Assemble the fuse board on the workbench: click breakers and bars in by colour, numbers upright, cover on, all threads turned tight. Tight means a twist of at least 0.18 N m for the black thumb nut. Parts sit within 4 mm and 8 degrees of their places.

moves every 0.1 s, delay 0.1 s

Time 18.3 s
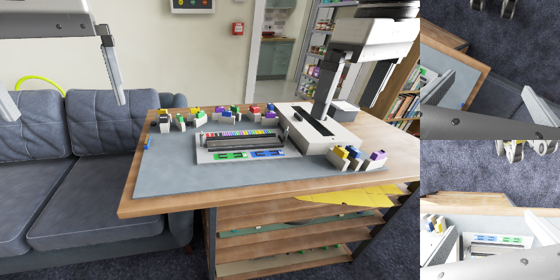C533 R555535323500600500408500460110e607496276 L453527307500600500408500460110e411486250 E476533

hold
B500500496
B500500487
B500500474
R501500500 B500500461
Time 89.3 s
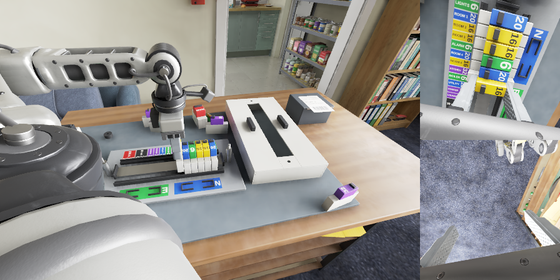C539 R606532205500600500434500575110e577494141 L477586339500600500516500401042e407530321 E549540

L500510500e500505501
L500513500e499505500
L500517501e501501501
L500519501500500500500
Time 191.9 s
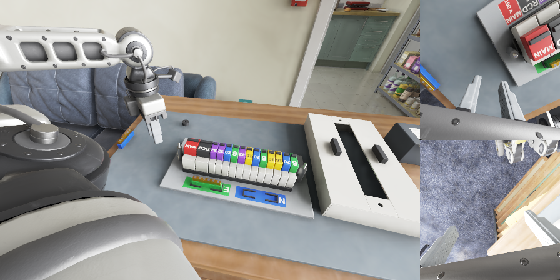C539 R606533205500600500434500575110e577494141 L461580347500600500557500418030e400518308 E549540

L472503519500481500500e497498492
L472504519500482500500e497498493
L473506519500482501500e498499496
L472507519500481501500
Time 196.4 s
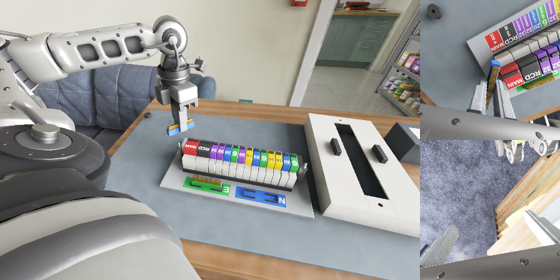C539 R606533205500600500434500575110e577494141 L479576351500600500559500420012e412528326 E549540

L539500475500519499500
L539500474500519500500
L539500474500519500500
L539500474500519500500e545518520
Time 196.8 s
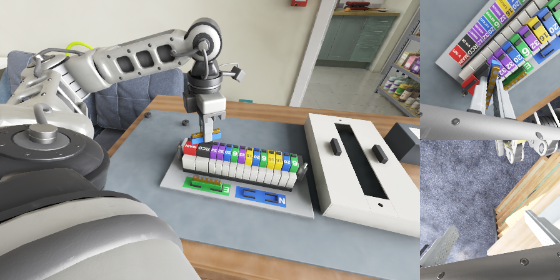C539 R606533205500600500434500575110e577494141 L498575339500600500531500405012e426538337 E549540

L538501473500519500500e544510517
L537502472499518499500e544502513
L533504473499517499500e540496509
L530507475500516500500e534494508
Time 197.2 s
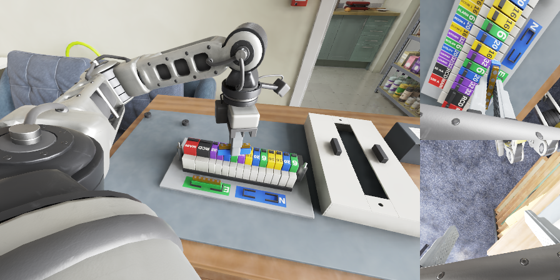C539 R606533205500600500434500575110e577494141 L512576329500600500507500400012e446543344 E549540

L526515478500514500500e532501504
L523523480500512500500e526510502
L520529483499510499500
L516530486500508499500
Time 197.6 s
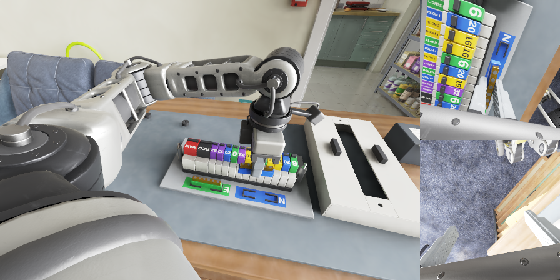C539 R606533205500600500434500575110e577494141 L524582319500600500486500401012e460544346 E549540

L510524491500505500500
L505517495500503500500
L501509499
hold
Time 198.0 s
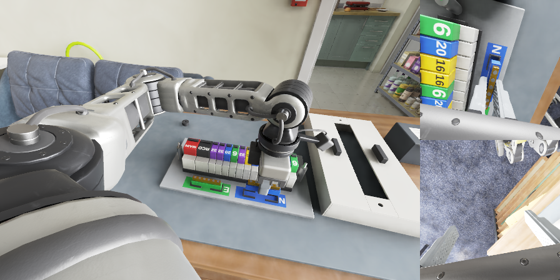C539 R606533205500600500434500575110e577494141 L529593315500600500477500403012e465549346 E549540

hold
L500499500
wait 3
L501499500
hold
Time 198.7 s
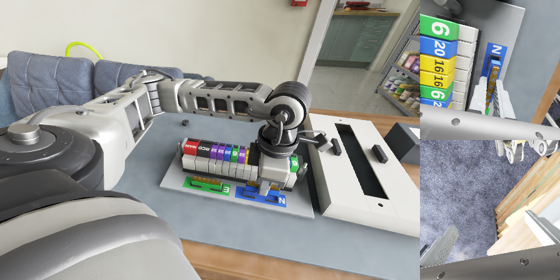C539 R606533205500600500434500575110e577494141 L529593315500600500477500403012e464549346 E549540

hold
hold
L499504500
L499508499
L499510499
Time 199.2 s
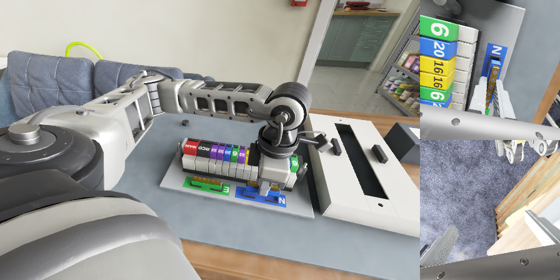C539 R606533205500600500434500575110e577494141 L529594315500600500477500403012e465549346 E549540

L500509500500499500500
L499506501
L498503501
L499501499
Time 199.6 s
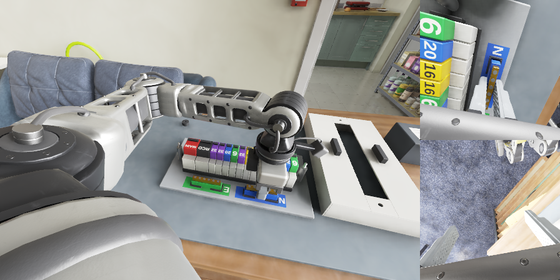C539 R606533205500600500434500575110e577494141 L528597315500600500478500403012e464551345 E549540

L501501497
L503501498
L503501501
L502501503
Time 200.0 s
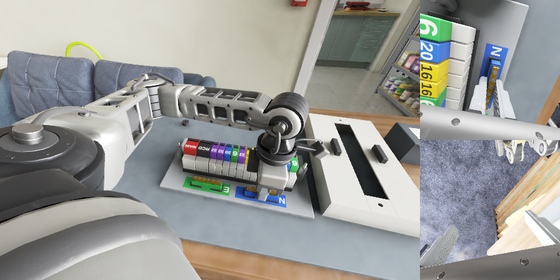C539 R606533205500600500434500575110e577494141 L529597314500600500478500403012e464551345 E549540

L500502503
L498505501501500500500
L498509500
L498514499
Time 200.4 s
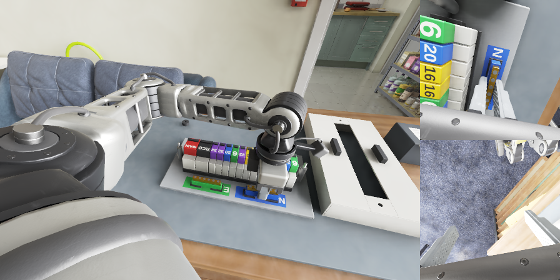C539 R606533205500600500434500575110e577494141 L529598315502600500477501403012e464551345 E549540

L498519500
L498523500
L498525500
L498520500
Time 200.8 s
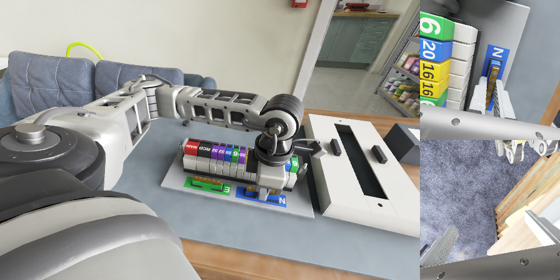C539 R606533205500600500434500575110e578494141 L530598315504600501478501403012e463552346 E549540

L498513500
L499506500
L499500500
L499499499
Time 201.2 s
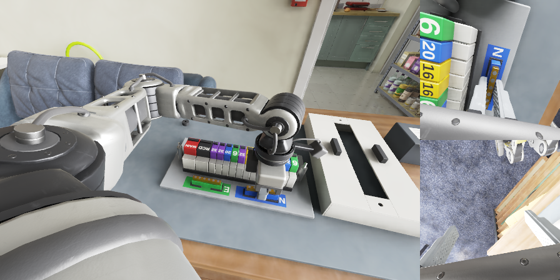C539 R606533205500600500434500575110e577494141 L529598315502600501478501403012e463551345 E549540

hold
hold
L500499500
L500499500
L500495500
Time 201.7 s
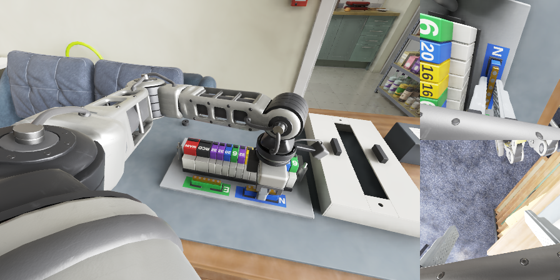C539 R606532205500600500434500575110e577494141 L529598315500600501477501403012e464551345 E549540

L500491500
L500490500
L500491500
L500495500
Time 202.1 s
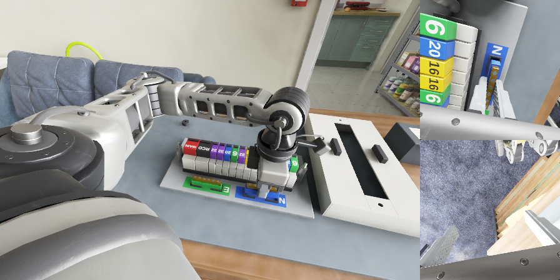C539 R606533205500600500434500575110e577494141 L529595315500600501478501403012e464550345 E549540

hold
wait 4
L500501500
hold
hold
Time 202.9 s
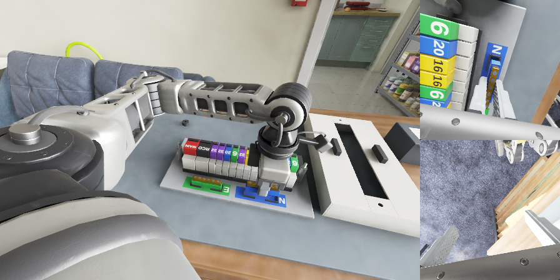C539 R606533205500600500434500575110e577494141 L529594315500600501478501403012e465549346 E549540

hold
L500503500
L500507500500501500500
L500508500
L500507501
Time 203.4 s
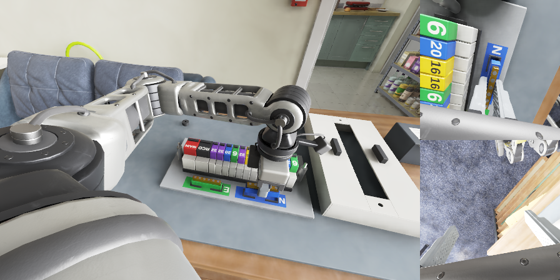C539 R606533205500600500434500575110e577494141 L529595315500600500477500403012e465550345 E549540

L500505501
L499503500
L499502499
L501501498
